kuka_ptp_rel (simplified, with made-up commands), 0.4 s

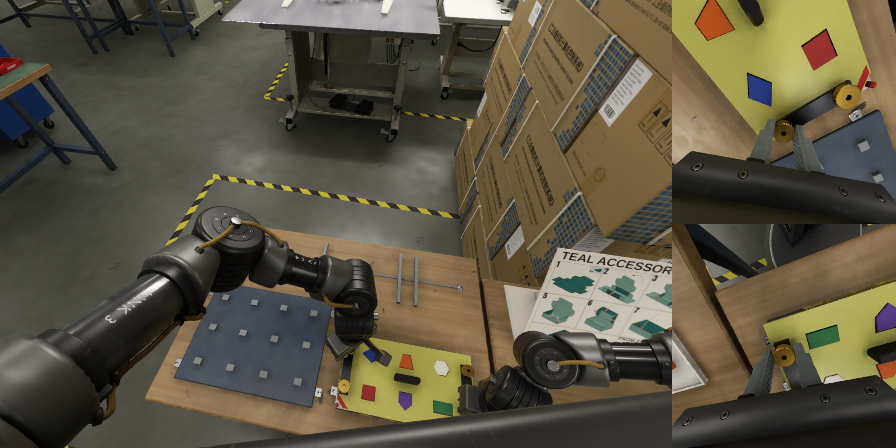R joints 24 57 -88 124 -52 -56 157, 174 -316 45, 0 0 -100, 36 93 0, 30. L joints 65 -15 -122 78 -60 -19 -146, 337 -64 46, 0 0 -100, -48 88 0, 25. Torso joints 934. Base. Head -6 52. Camera 125 -8 816, 62 -6 -78, -10 -100 0

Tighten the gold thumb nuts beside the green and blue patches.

R: PTP_REL {A1 0.97, A2 0.01, A3 -1.62, A4 -0.21, A5 1.24, A6 0.08, A7 -5.77}
R: GRIP(36.5)
L: PTP_REL {A1 -0.83, A2 0.48, A3 1.37, A4 -0.18, A5 -1.14, A6 -1.00, A7 4.90}
L: GRIP(37.3)
SET_torso({t1 0.9})
